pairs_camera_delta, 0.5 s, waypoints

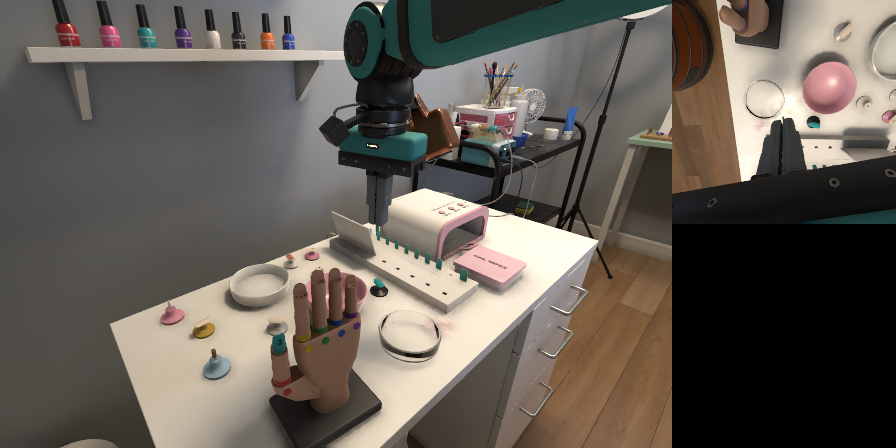R 62 -12 510, 1 91 42, -81 -24 53, 1. Camera 435, -1 -91 -42

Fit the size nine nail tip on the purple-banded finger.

position x=-30 y=+32 z=-104 rotation rx=-0.1 ry=+18.5 rz=+8.4 grip=-1
